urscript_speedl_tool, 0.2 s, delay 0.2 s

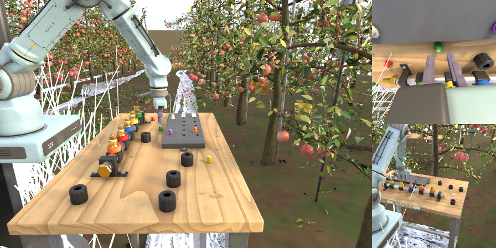R -104 256 893, 0 100 0, 19 0 -98, 24. Camera 1155, 0 30 95, 100 0 0

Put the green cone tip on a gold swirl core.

speedl(in_tool([0.003, 0.004, 0.083, 0.00, 0.00, 0.00]), a=5)
rq_move(170)
